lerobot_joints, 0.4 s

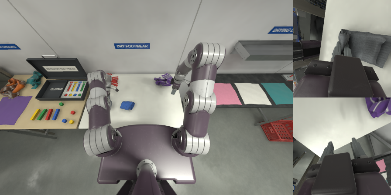R joints 5 50 -12 113 0 28 -75, 471 -226 1013, 1 0 -100, 94 -35 1, 60. L joints 16 90 -15 68 159 -80 -91, 397 366 906, -70 16 -69, 71 13 -69, 12. Torso joints 828. Base. Head 0 60. Camera 11 1 1687, 50 0 -87, 0 -100 0
{"right_j1.pos": 5.3, "right_j2.pos": 50.0, "right_j3.pos": -12.2, "right_j4.pos": 113.4, "right_j5.pos": 0.0, "right_j6.pos": 28.1, "right_j7.pos": -75.1, "right_grip.pos": 64, "left_j1.pos": 16.0, "left_j2.pos": 90.1, "left_j3.pos": -14.9, "left_j4.pos": 68.0, "left_j5.pos": 159.3, "left_j6.pos": -79.8, "left_j7.pos": -90.5, "left_grip.pos": 13, "t1.pos": 828.4, "forward.pos": 0.0, "left.pos": 0.0, "turn_left.pos": 0.0, "pan.pos": 0.0, "tilt.pos": 60.0}

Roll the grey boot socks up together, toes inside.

{"right_j1.pos": 5.3, "right_j2.pos": 50.0, "right_j3.pos": -12.2, "right_j4.pos": 113.4, "right_j5.pos": 0.0, "right_j6.pos": 28.1, "right_j7.pos": -75.1, "right_grip.pos": 64, "left_j1.pos": 15.4, "left_j2.pos": 109.6, "left_j3.pos": -17.3, "left_j4.pos": 33.9, "left_j5.pos": 159.2, "left_j6.pos": -103.9, "left_j7.pos": -97.4, "left_grip.pos": 7, "t1.pos": 828.5, "forward.pos": 0.0, "left.pos": 0.0, "turn_left.pos": 0.0, "pan.pos": 0.0, "tilt.pos": 60.0}
